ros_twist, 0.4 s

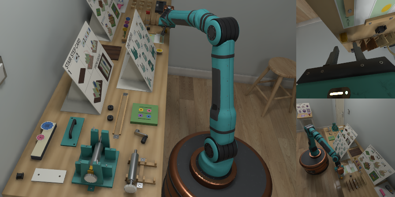R 58 -908 857, -28 -69 -67, 93 -38 0, 44. Camera 801 752 1783, -28 -69 -66, -95 30 9

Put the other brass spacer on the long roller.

twist: {linear: {x: -0.007, y: -0.013, z: -0.036}, angular: {x: 0.01, y: 0.00, z: 0.00}}
gripper: {position: 0.044}
